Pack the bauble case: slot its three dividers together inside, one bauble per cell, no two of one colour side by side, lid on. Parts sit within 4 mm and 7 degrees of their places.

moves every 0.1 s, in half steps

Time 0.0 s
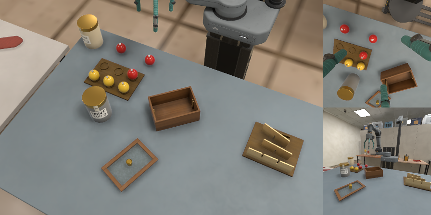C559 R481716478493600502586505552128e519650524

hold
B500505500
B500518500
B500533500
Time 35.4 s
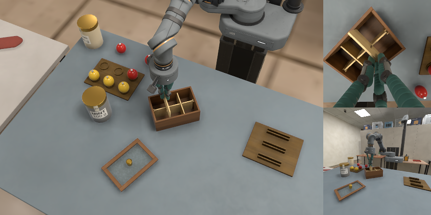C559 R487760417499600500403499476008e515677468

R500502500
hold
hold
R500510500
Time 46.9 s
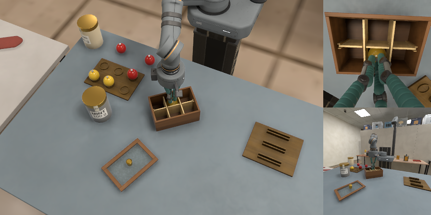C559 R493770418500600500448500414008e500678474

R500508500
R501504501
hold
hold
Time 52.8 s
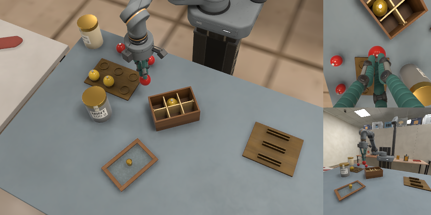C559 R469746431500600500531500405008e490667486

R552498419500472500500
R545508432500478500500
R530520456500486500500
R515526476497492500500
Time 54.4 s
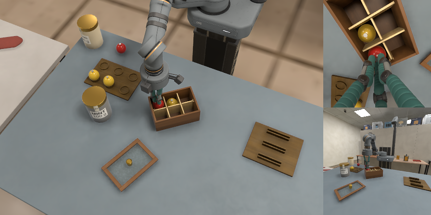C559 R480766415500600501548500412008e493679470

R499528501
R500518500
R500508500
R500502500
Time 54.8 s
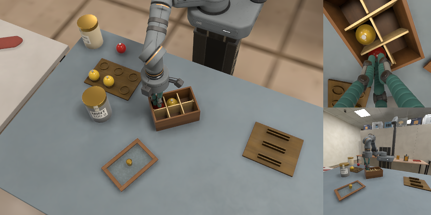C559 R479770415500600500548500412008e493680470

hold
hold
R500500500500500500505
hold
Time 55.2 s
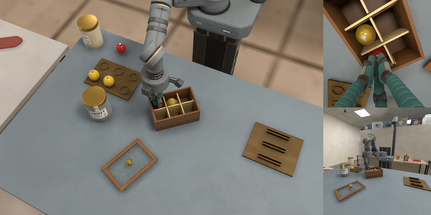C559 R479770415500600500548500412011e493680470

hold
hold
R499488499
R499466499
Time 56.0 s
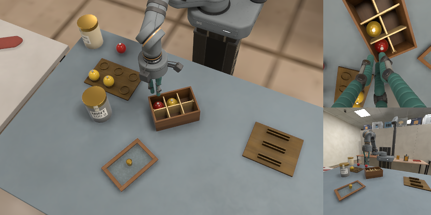C559 R479753421500600499554499416017e493672476

R489464574501464499500
R486482579501462499500
R488494581503462500500
R488502581503462500500
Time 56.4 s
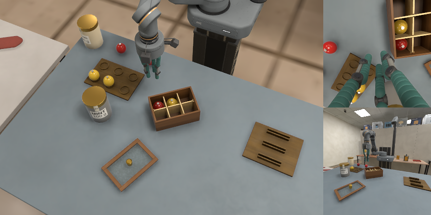C559 R476749438500600499576500435024e493664491

R488508581501462499500
R488512581501464499500e502488569
R488516581503464500500
R488520581503462500500
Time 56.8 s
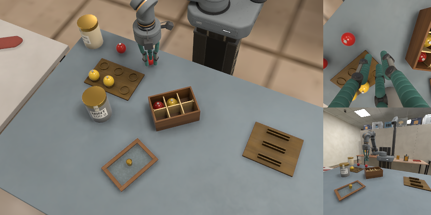C559 R473753456500600500592500460024e494660506

R488524578501462499500
R489528576501462499500
R489528571500466500500
R489526562500470500500
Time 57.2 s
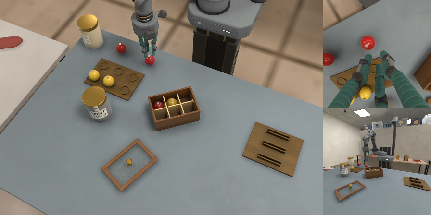C559 R471759473500600499599500486024e495658518

R492526548501476499500
R494524534503482500500
R497518520501490501500
hold
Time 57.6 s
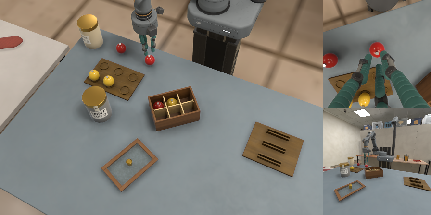C559 R470763479500600500600500498024e495658522

hold
hold
hold
hold
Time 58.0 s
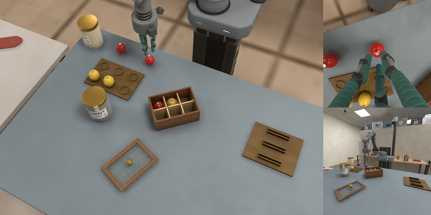C559 R470763479500600500600500498024e495658522

R499518501500500500497
R499536501
R500538500
R501530499
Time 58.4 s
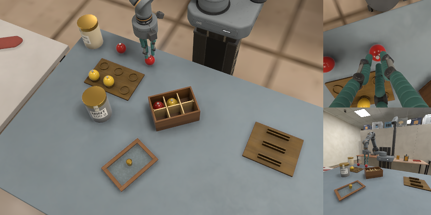C559 R470770479500600500600500498021e494659519

R500518500
R500510500
hold
hold
hold
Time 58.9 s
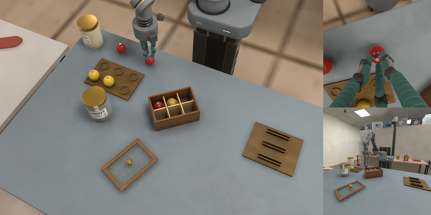C559 R470772479500600500600500498021e493660518

R500500500500500500486
hold
hold
hold
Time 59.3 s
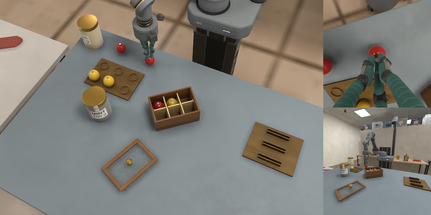C559 R470772479500600500600500498009e493660518

hold
hold
R500500500500500500497
hold
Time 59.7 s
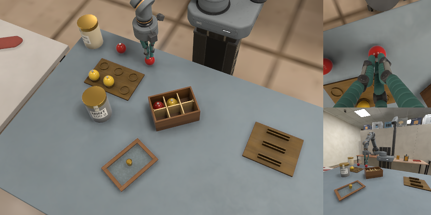C559 R470772479500600500600500498008e493660518

hold
hold
hold
R499478501
R501454499500498500500
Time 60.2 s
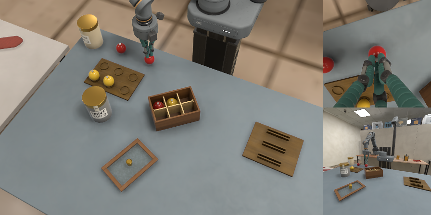C559 R470768479500600500600500498008e493660519

R513442482500490500500
R525442463501482499500
R534452449501474499500
R539462438500466500500
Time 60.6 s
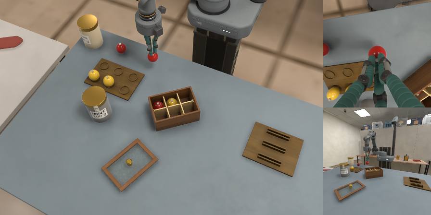C559 R476757470500600500599500514008e497656519

R542468435500464500500
R545472435500464500500
R545476435500464500500
R545478432500464500500
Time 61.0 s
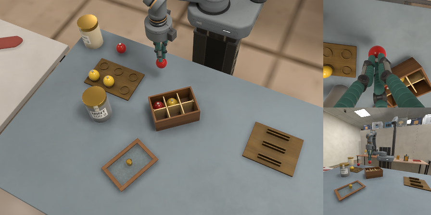C559 R485750456500600500591500541008e499656510

R546480431500464500500
R545482432500464500500
R545486432500464500500
R546488431499464499500
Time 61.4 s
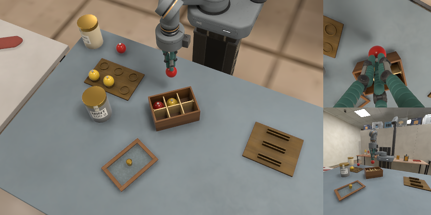C559 R495747440500600501576500565008e502658498

R545492432499464499500
R545496432500466500500
R542504438500468500500
R535512448499472501500
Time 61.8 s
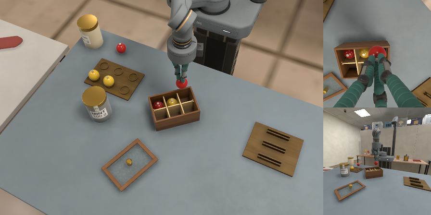C559 R505747426500600501557499582008e505661484

R522518463497482500500
R513522479499492499500
R504516493
hold
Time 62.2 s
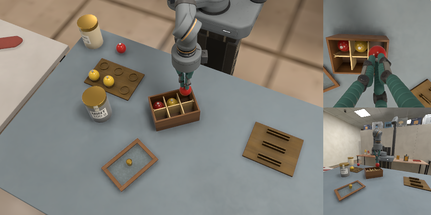C559 R507750422500600501552499586008e507664478

hold
hold
hold
R500516500
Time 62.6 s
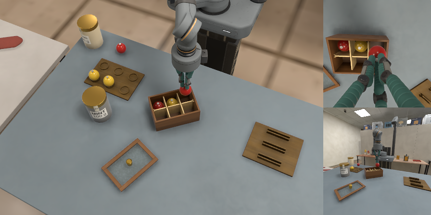C559 R507751422500600500552500585008e507664479

R501532499499498501500
R500546500e500522494
R500554500
R500556500
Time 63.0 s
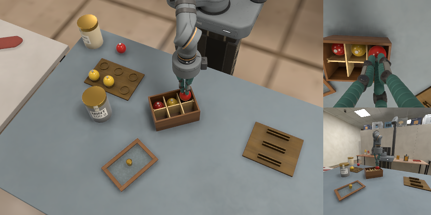C559 R507761422500600500551500586008e507668477

R500552500
R499540499
R500526500
R500516500
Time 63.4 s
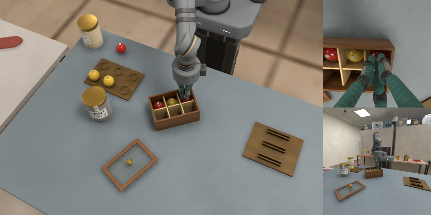C559 R507769422500600500551500586008e507671475

R500510500
hold
hold
R500500500500500500505
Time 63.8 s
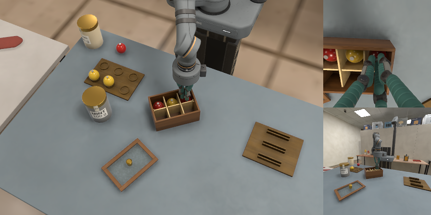C559 R507770422500600500551500586009e507672475

hold
hold
hold
R500496500
R500476500
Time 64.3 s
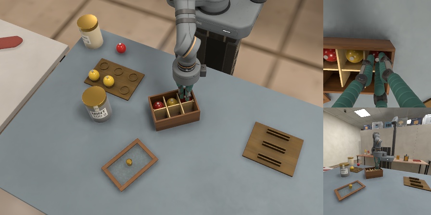C559 R507770422500600500551500586013e507671475

R499454501
R487432504
R473422510501500499511
R441438520
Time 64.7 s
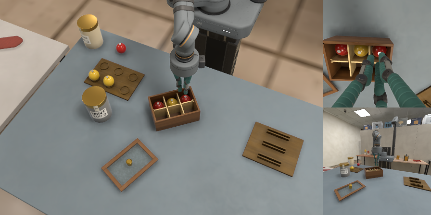C559 R504756423500600500551500586014e506666479

R414462530
R398480534
R395490534
R397498536
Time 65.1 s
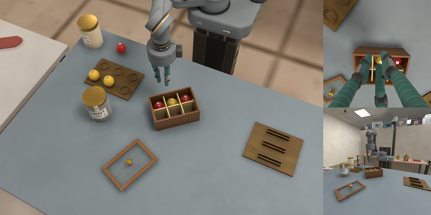C559 R484750430501600500551500586025e497663485

R398504534e455512523
R397508533
R397510536
R398514534
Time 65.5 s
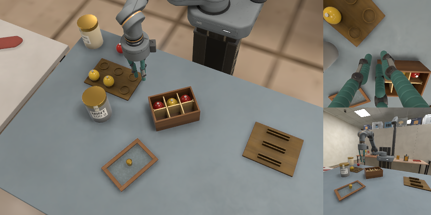C559 R461752438501600500551499586025e486666489

R398516532
R400518533
R403520533
R411522530
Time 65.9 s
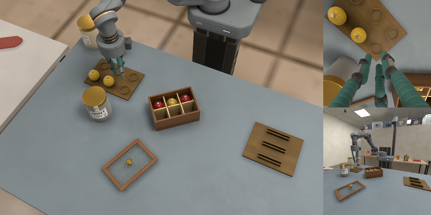C559 R439756446501600500551499586025e474671490

R424522526
R445520519
R463518511
R482512504
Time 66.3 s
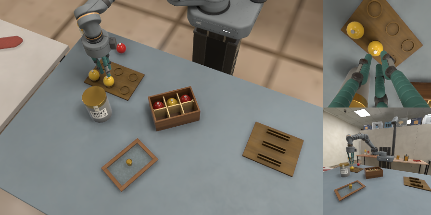C559 R426761450501600500551499586025e467675490

hold
hold
hold
R499518501499500501496
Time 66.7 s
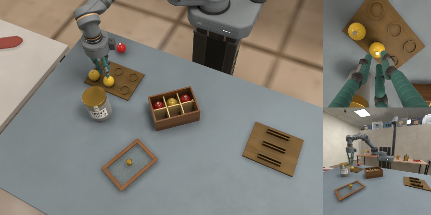C559 R425761450500600500551500586025e466676490

R499536501e494514503
R501538501500502500500e496516501
R501528499e497514500
R501518499
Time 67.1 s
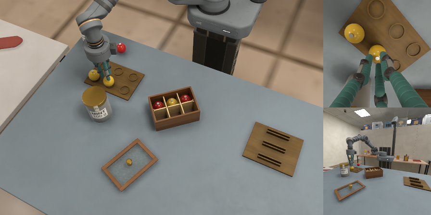C559 R425768451500600500552500585021e465679491

R500510500
R499504501
hold
R500500500500500500487
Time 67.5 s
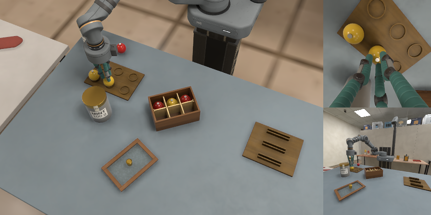C559 R425770451500600500552500585021e465679491

hold
hold
hold
hold
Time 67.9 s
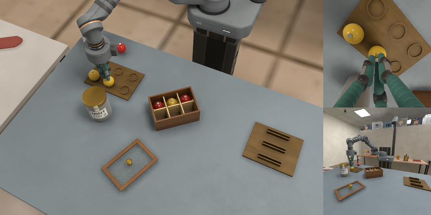C559 R425770451500600500552500585009e465679491

hold
R500500500500500500497
hold
hold
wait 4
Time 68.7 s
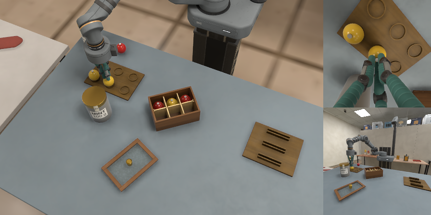C559 R425770451500600500552500585008e465679491

hold
R503476497
R507454493
R524440479
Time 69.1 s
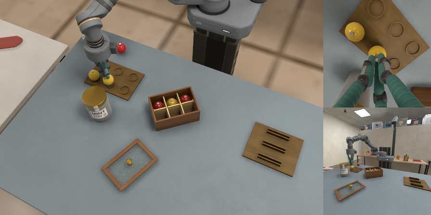C559 R426765450500600500552500585008e466677491

R545438463
R562444449
R570452440
R575462436
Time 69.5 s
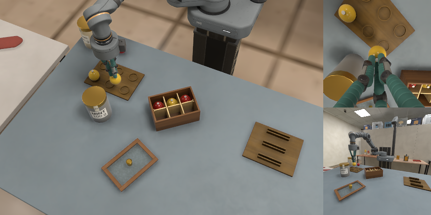C559 R438752439500600500552500585008e474672486

R576470435
R579476435
R579480435e537504457
R580484433
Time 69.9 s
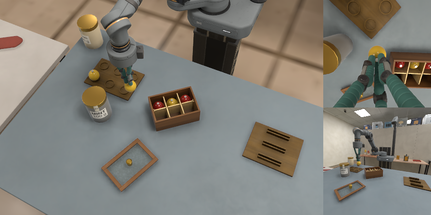C559 R455746425500600500552500585008e483671476

R580490433
R580496430
R579500432
R570508440
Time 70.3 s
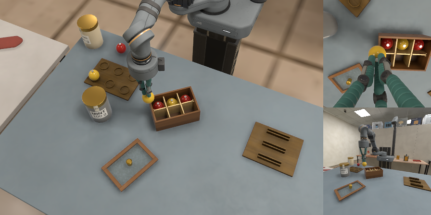C559 R473745409500600500552500585008e492672465

R558516450
R539524466
R523526480
R510516493
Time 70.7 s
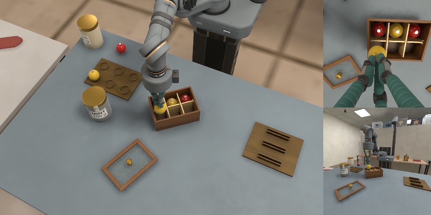C559 R483750401500600501552500585008e497676458

R501504499
hold
R500500500
R500502500
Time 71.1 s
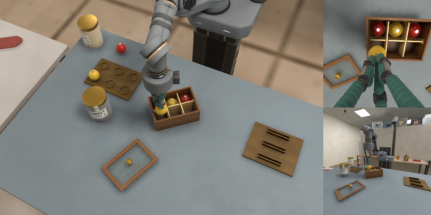C559 R483750401500600500552500585008e497676458

R500516500e496512501
R499532501
R497546500
R499556499
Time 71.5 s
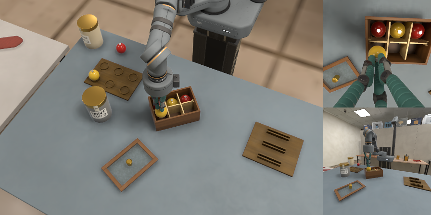C559 R483757401500600500552500585008e496679458

R501556499
R501552501
R499540501
R500526500
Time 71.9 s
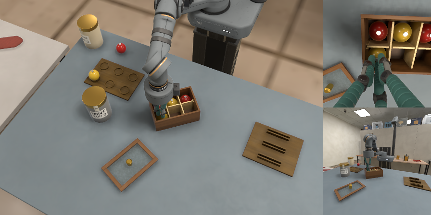C559 R483768401500600500552500585008e496683457

R500516500
R500510500
hold
R500500500500498500500
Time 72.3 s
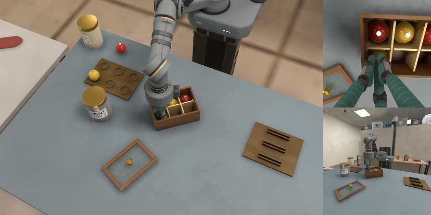C559 R483770401500600500552500585008e495684457

hold
hold
R500500500500500500505
hold
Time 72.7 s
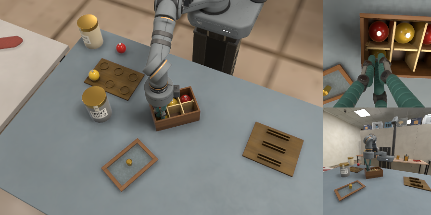C559 R483770401500600500551500586010e495684457

hold
hold
R500496500
R500478500
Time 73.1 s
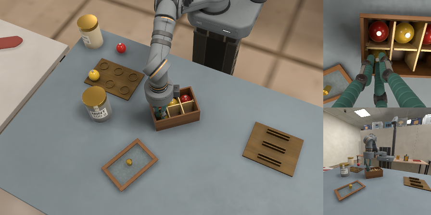C559 R483770401500600500551500586013e495684457

R499454501
R490434507
R479422516500500500511
R456434536499500501500
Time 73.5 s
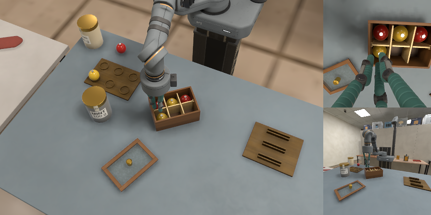C559 R479755403499600499551501586017e495678459

R434454553e469476548
R418472563499500504500e463484554
R414482564
R418490565499500504500
